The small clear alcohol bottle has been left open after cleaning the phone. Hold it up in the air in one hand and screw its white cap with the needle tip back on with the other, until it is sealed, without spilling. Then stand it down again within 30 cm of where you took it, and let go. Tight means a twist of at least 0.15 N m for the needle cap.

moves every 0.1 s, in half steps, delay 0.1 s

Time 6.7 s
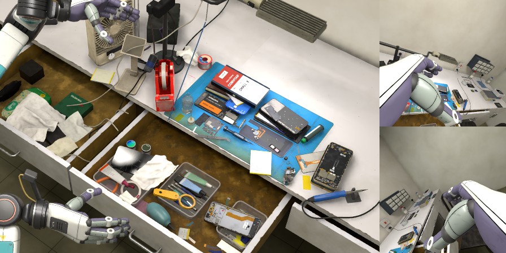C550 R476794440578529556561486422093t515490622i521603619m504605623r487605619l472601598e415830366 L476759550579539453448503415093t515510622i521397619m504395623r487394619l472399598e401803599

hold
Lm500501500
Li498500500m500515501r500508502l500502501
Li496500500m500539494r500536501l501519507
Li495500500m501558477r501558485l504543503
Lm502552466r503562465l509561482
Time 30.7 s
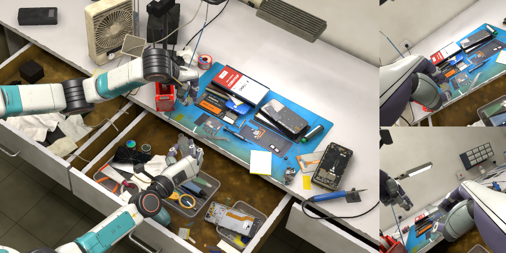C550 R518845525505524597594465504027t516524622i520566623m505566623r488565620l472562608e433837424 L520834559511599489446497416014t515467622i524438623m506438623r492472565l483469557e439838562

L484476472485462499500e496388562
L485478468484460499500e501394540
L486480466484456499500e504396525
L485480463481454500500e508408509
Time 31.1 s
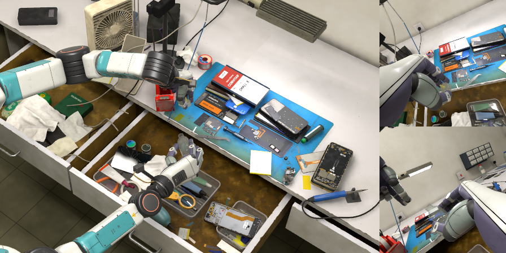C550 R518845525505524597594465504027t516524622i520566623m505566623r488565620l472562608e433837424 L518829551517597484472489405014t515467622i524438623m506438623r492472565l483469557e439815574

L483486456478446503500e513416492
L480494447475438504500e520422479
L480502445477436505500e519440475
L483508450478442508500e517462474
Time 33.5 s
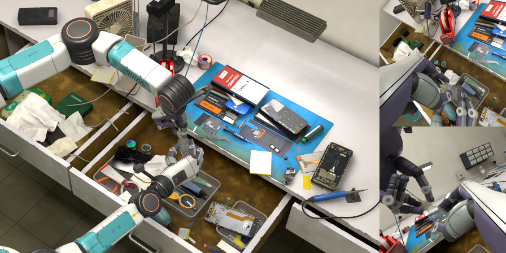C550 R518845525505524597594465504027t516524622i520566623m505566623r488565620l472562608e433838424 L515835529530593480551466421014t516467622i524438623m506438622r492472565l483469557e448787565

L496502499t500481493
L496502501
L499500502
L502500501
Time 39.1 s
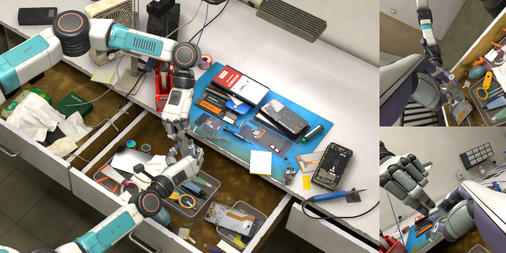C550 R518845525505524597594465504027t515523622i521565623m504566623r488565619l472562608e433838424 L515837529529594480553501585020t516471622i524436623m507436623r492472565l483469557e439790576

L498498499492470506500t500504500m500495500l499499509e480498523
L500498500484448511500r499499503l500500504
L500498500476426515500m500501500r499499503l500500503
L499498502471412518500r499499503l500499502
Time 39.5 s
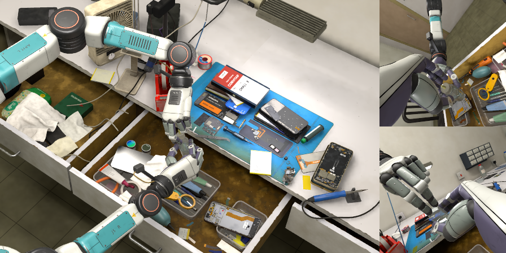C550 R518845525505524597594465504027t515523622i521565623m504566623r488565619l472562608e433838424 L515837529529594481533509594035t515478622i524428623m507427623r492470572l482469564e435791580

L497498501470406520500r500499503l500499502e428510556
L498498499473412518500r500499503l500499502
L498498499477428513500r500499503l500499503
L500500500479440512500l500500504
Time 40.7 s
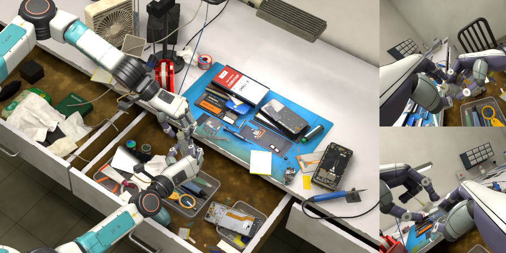C550 R518845525505524597594465504027t515523622i521566623m504566623r488565619l472562608e433837425 L515837529529594480410533529034t515477622i524428623m507428623r491468578l482468570e413794595

Re501500498 L500498500478432514500e526484485
L500500500473418518500
L502496501470408520500
L500500500472404522500e567468451
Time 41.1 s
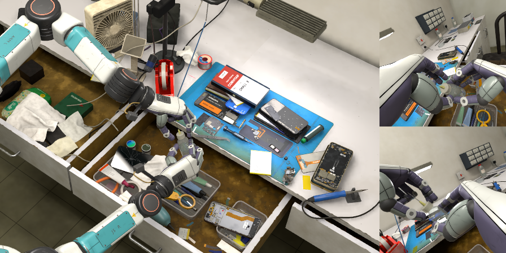C550 R518845525505524597594465504027t515523622i521566623m504566623r488565619l472562608e433837424 L515837529529593479406524475034t515477622i524428623m507428623r491468578l482468570e419791592

L500500500472404522500
L498500499472404520500
L498500499472404522500e561472436
L498500499470404521500
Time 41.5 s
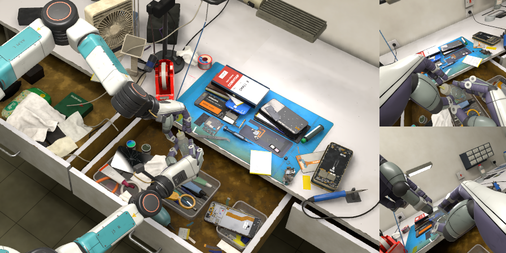C550 R518845525505524597594465504027t515523622i521566623m504566623r488565619l472562608e433837424 L515837529530593480445500416034t515477622i524428623m507428623r491468578l482468570e433786581

L499498497470406521500
L498500499469406523500e541492446
L498500499475420519500
L499498497483444513500
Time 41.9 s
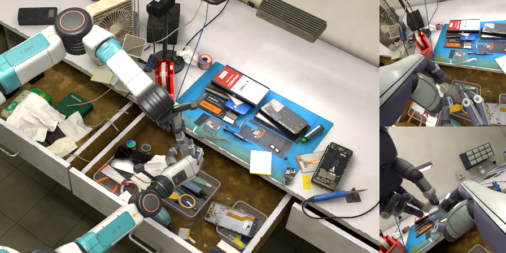C550 R518845525505524597594465504027t515523622i521566623m504566623r488565619l472562608e433838424 L515837529530593480516474405034t515477622i524428623m507428623r491468578l482468570e444783569

L498500499486458510500
L498498499489460509500
Rt503533487m500491496r500494498 L499500497489464509500e507474479
L497506489491474508500e500432468
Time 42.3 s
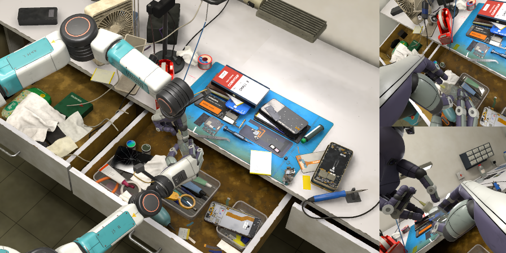C550 R518845525505524597594465504027t515523622i521566623m504566623r488565619l472562608e433837424 L514837529530593480552467421034t515477622i524428623m507428623r491468578l482468570e448784564

L497500495494482504500e494404456
L499494508495484503500e492420461
L501492511496484501500e494458479
L498498506495486503500e500484487
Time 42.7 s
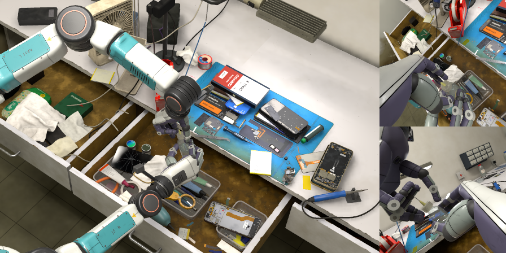C550 R518845525505524597594465504027t516523622i520566623m504566623r487564619l472562608e433837424 L514837528530593480566465433034t515477622i524428623m507428623r491468578l482468570e447767556

L499500502496486505500e499486485
L500498500497488503500e500482481
L498498499497492501500
hold
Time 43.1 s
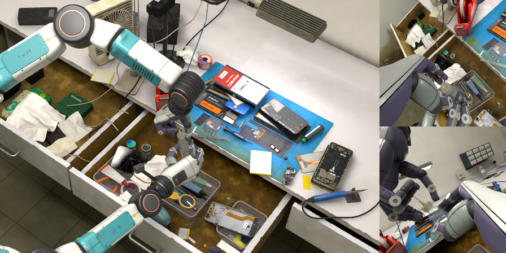C550 R518845525505524597594465504027t516523622i520566623m504566623r487564619l472562608e433837424 L515837529530593480573464442034t515477622i524428623m507428623r491468578l482468570e447763552

hold
hold
L500498500t500497500i499502500m500501500
Lt500494500i499505500m500505500
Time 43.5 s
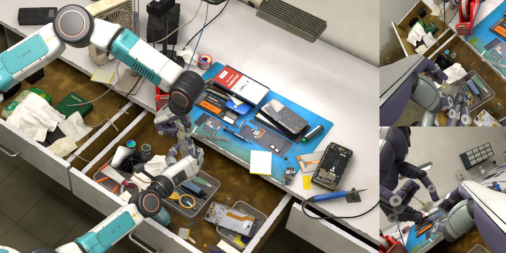C550 R518845525505524597594465504027t516523622i520566623m504566623r487564619l472562608e433837424 L514837529530593480574464443034t515477622i524428623m507428623r491468578l482468570e447763552

Li500505500
L500498500t500495500i500505500m500505500
Lt500495500i500505500m500505500
Lt499495500i500505500m500505500
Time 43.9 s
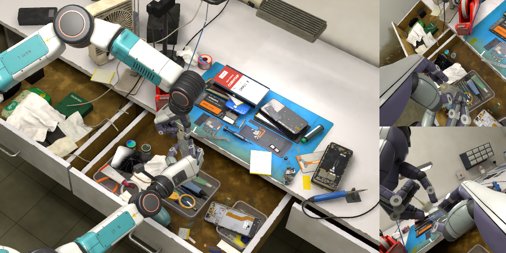C550 R518845525505524597594465504027t516523622i520566623m504566623r487564619l472562608e433837424 L515837529530593480574464443024t516472622i524433623m507433623r491468578l482468570e447763552

Lt499495499i500506499m500505500
Rt501533487m500492497r501495499 Lt500500499i500506499m500505500
Lt500495498i500502499m499502499
Lt502486495i499504499m499505497r500501497l501500499
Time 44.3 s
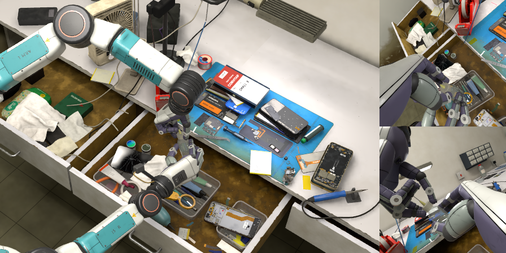C550 R518845525505524597594465504027t516524622i520566623m504566623r487565619l472562608e433837424 L515837529530593480574464443017t515470623i524438623m507438623r491468578l482468570e447763552

Lt502478492i498507498m499507496r500501496l501501496
Lt503477491i498510498m500509496r500501496l502501496
Lt502479492r500501496l502501496
Li498511497m500510496r500501496l502500496
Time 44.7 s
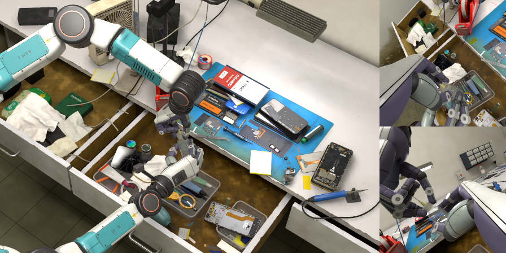C550 R518845525505524597594465504027t515524622i520566623m503566623r488565620l472562608e433837424 L515837529530593480574464443014t515467621i524438623m506438622r491469575l482469567e447763552

Lr500501496l501501496
Lm499509496r500501496l501501496
Lr500501496l500501496
L498498499503504499500
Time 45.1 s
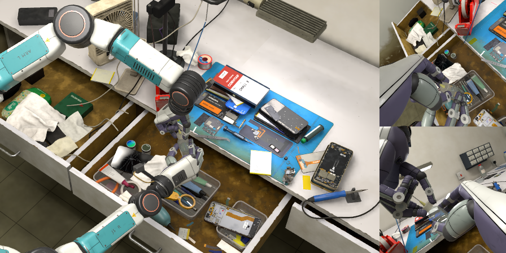C550 R518845525505524597594465504027t515524622i520566623m503566623r488565620l472562608e433837424 L515837529530593480574464443014t515467622i523438623m506439622r492470571l484470562e447763552

L498498499508520496500r500501496e497502508
L497500501513542492500r500501496l500499499e494512525
L497500501520568485500e487522546
L497500501528588480500r500500496l500499499e481538563
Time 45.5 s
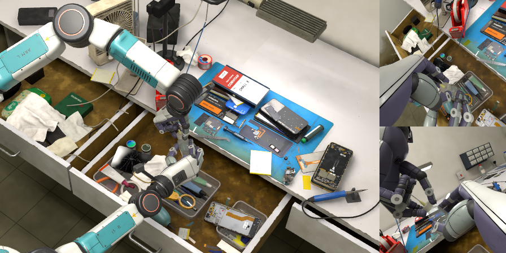C550 R518845525505524597594465504027t515524622i520566623m503566623r488565620l472562608e433837424 L515837529530593480562465430014t515467622i523438623m506439622r492472568l483470558e446764554

L497500501530596479500e476552572
L499500502531596477500e472556571
L499498502531598477500e461548571
L497498501531598477500
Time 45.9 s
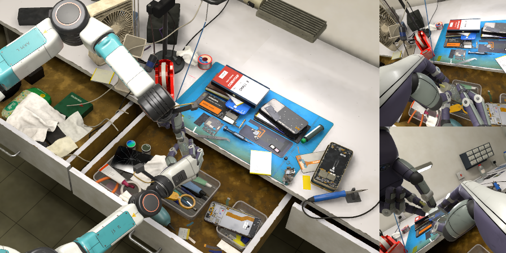C550 R518845525505524597594465504027t515524622i520566623m503566623r488565620l472562608e433837424 L515837529530593480497480402014t515467622i523438623m506439622r492472565l483469557e441774569

L497498501530598479500
L499500502530598479500e439550568
L499500502531598477500
Rt500532487i500480494 L499500502531598477500
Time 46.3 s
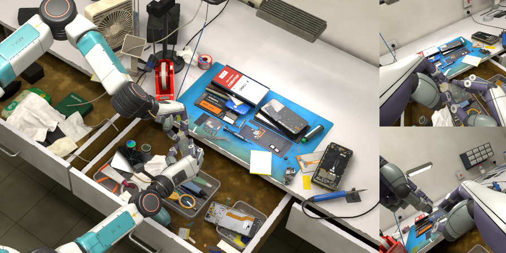C550 R518845525505524597594465504027t515524622i520566623m503566623r488565620l472562608e433837424 L515837529530593479430507429014t515467622i523438623m505439622r492472565l483469557e429783583

L497498501530594479500
L499498502528590480500t500480492i499511497m500508497r500499498
L499500502523576482500
L499500502517560487500
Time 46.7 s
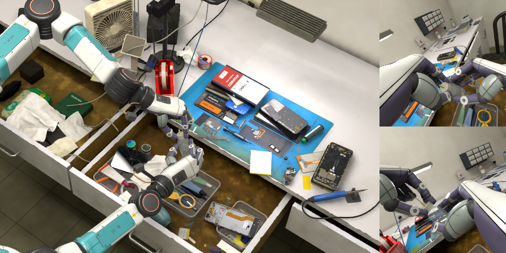C550 R518845525505524597594465504027t515524622i521566623m503566623r488565620l472562608e433837424 L515837529529593480404529495014t515467622i523438623m505439622r492472565l483469557e416792593

L499498502514550490500
L501498503514548490500
L501500503514546490500
L502500501514546490500
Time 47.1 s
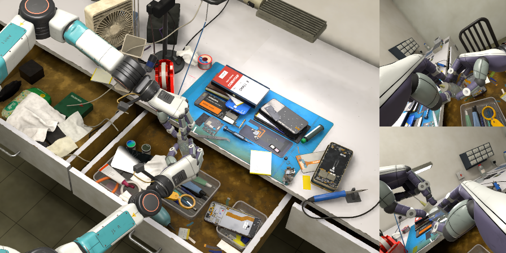C550 R518845525505524597594465504027t515524622i522566623m503566623r488565620l472562608e433837424 L515837529529593480414535537014t515467622i524438623m506439622r492471564l483469557e413793595

L502498501514544490500
Re500500500 L501498503514544490500e513510494
L499498502516548491500
Re500500500 L499500502518558489500e528518484
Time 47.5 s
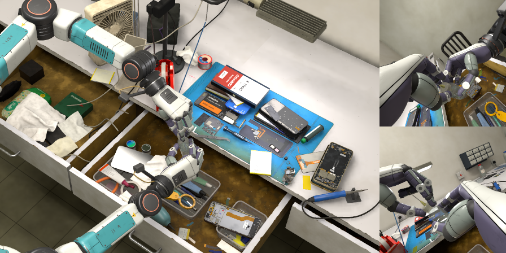C550 R518845525505524597594465504027t515524622i522566623m503566623r488565620l472562608e433837424 L515837529530593480435535567014t515467622i524438623m506439622r492471564l483469557e415794594

L502498501520568485500
L500500500522576484500
L501498498527588482500
L501498498530596479500
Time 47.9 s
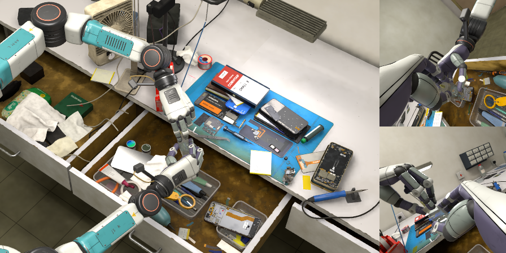C550 R518845526505524597594465504027t515524622i522566623m503566623r488565620l472562608e433837425 L515838529530593480479527594014t515467622i524438623m506439622r492471564l483469557e423796590

L501498498530598479500
L500498500527586482500
L500498500522568486500e552482446
L500496500515542492500i497512497
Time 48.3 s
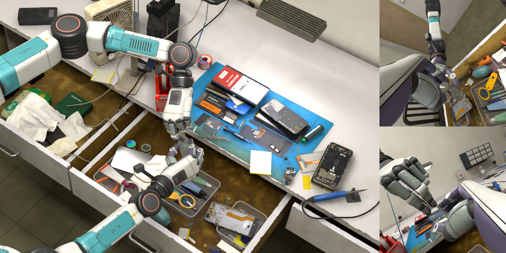C550 R518845525505524597594465504027t515524622i522566623m503566623r488565620l472562608e433837424 L515838529530593479548504588014t514467622i524438623m506439622r492471564l483469557e438795577

L500496500508518496500
hold
hold
hold
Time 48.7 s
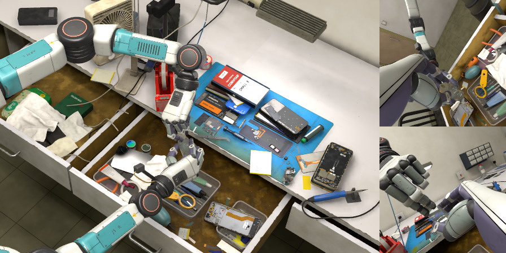C550 R518845526505524597594465504027t515524622i522566623m503566623r488565620l472562608e434838424 L515837529530593480564497577014t514467622i523438623m505439622r492471564l483469557e442793573

L501500498503508499500t503472487i498517495m500513494
L499498497508520496500t503471486i498518494m500514493
L499498497511530493500t503470485
L500498500513538492500
